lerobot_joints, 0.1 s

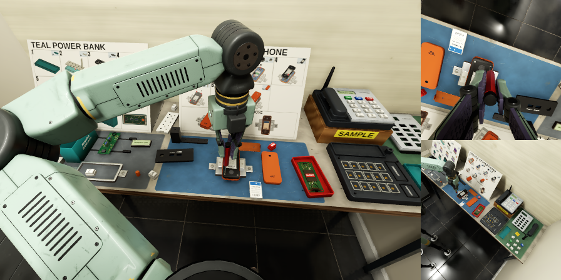R joints -64 105 66 125 64 100 -84, 578 -14 944, 1 0 -100, -30 95 0, 13. Torso joints 588. Base. Head 4 45. Camera 236 5 1320, 70 5 -71, 6 -100 0
{"j1.pos": -64.1, "j2.pos": 105.0, "j3.pos": 66.4, "j4.pos": 124.9, "j5.pos": 64.4, "j6.pos": 99.7, "j7.pos": -83.8, "grip.pos": 11, "t1.pos": 588.1, "forward.pos": 0.0, "left.pos": 0.0, "turn_left.pos": 0.0, "pan.pos": 3.7, "tilt.pos": 45.2}

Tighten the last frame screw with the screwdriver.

{"j1.pos": -63.9, "j2.pos": 104.3, "j3.pos": 66.6, "j4.pos": 124.6, "j5.pos": 64.6, "j6.pos": 100.0, "j7.pos": -53.6, "grip.pos": 0, "t1.pos": 587.6, "forward.pos": 0.0, "left.pos": -0.2, "turn_left.pos": 0.0, "pan.pos": 3.6, "tilt.pos": 45.2}
